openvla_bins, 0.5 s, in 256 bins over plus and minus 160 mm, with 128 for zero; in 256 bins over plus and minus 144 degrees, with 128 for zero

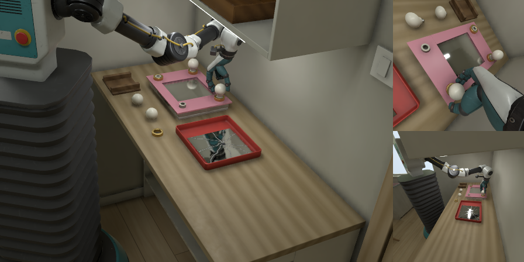R 93 -166 1970, 23 92 31, -72 -6 69, 55, tips 15 12 124, 23 81 126, 6 82 126, -10 40 66, -21 40 59. Base. Camera 1033, 6 -83 -55

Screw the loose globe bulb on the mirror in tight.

128 128 128 131 90 103 101 128 136 129 128 120 128 128 119 128 128 128 128 128 128 128 128 128 128
